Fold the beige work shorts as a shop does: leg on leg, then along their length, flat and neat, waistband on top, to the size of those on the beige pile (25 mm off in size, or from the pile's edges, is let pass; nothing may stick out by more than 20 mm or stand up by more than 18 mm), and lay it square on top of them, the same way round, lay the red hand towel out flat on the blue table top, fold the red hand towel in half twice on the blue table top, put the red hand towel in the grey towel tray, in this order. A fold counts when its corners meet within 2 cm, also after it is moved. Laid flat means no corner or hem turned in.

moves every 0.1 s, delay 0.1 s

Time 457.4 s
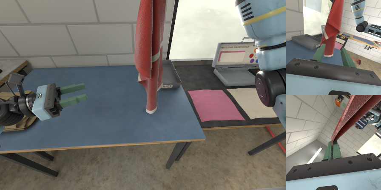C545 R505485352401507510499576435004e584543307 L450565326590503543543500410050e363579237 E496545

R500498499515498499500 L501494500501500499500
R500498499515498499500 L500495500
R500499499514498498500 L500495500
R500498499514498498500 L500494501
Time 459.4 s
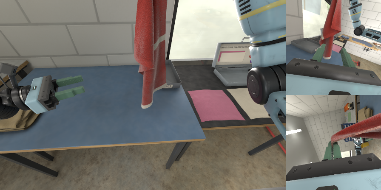C545 R505482351400507505507600503004e579542308 L450557327591500542542500409050e363577239 E496545

hold
hold
hold
hold
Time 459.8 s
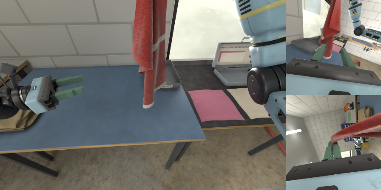C545 R505482351400507505507600503004e579542308 L450557327591500542542500409050e363577239 E496545

hold
hold
hold
hold
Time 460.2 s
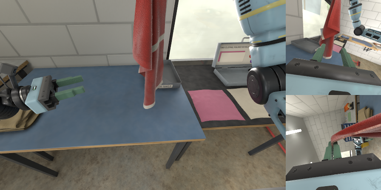C545 R505482351400507505507600503004e579542308 L450557327591500542542500409050e363577239 E496545

hold
hold
hold
hold
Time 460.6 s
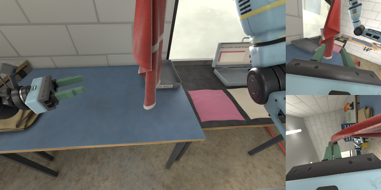C545 R505482351400507505507600503004e579542308 L450557327591500542542500409050e363577239 E496545

hold
hold
hold
hold
hold
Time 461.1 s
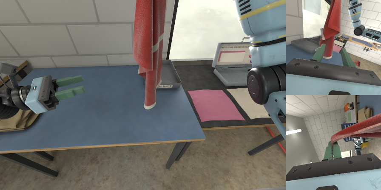C545 R505482351400507505507600503004e579542308 L450557327591500542542500409050e363577239 E496545

hold
hold
hold
hold
